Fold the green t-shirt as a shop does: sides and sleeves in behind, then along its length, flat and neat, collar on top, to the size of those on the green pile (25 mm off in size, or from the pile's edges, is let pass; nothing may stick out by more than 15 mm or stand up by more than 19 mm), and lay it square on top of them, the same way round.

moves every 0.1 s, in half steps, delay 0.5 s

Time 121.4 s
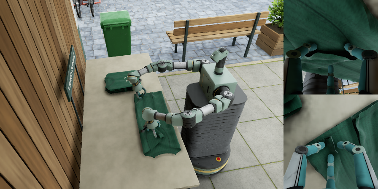C541 R488824619530595506562485423038t500473647i524514647m476513647e536757641 L513823514519597517406513533083t500550647i543475647m457475647e567754479

R522500504 L528496519
R522500504 L528498519
R522498504 L528498519
R522498504 L528498519
R522498504 L528498519
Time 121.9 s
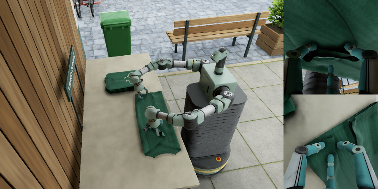C541 R491825620530595506561485423038t500473647i524514647m476513647e536756647 L518824518519597517406513533083t500550647i543475647m457475647e569753476

R522500504m500501499e502512516 L530498519
R522500504e502508514 L530498519
R522500504e504510517 L528498517
R522498504m500501500 L528498519
R522496504t500499500 L528496519
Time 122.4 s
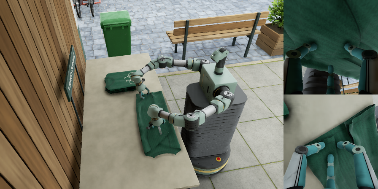C541 R495825620530595506561485423038t500473647i524514647m476513647e537755652 L523824521519597517406513533083t500550647i543475647m457475647e570754473

R518484502 L524482515
R514468502 L519462510i499500500m501500500
R510450501m500500501 L512444503498496502500t500499500
R512438501498500504500 L506434499496494502500t500497500i497502500m503502500
R519430496497500510500m500499500 L499428490493488505500t500494499i492505499m508505499
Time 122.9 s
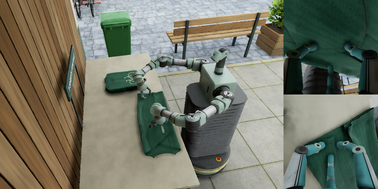C541 R498825621530595506562485423038t500473647i524514647m476514646e538755657 L528824525519597517406513533083t500550647i543475647m457475647e572754472

R526426487496500514500 L488426479489484507500t500498500i498501500m502501500
R535426476496500518500 L476428463487480509500t500495500i496502500m503502500
R540428466498500518500 L461432449487480509500t500492499i491505499m509505499
R547434457498500518500 L451440436487480509500t500498500i498501500m502501500
R548440451498500518500 L444448429487482509500t500497500i497502500m503502500
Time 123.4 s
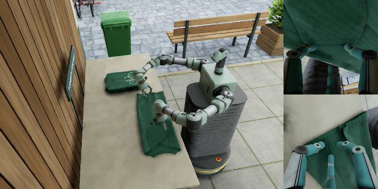C541 R501819621530595505562485423039t500472647i524514647m476514647e539751660 L531817526518597517406513531081t500549647i542475647m458476647e573750471

R548450451496500516500 L444460429489484509500t500489498i488507497m512507497
R543460457496500514500 L447470434489486507500t500499500i498501500m502501500
R534472470 L461480453493490505500t500491498i488507497m511507497
R520484482 L479490473t500503502i505497502m495497502
Lt500502501
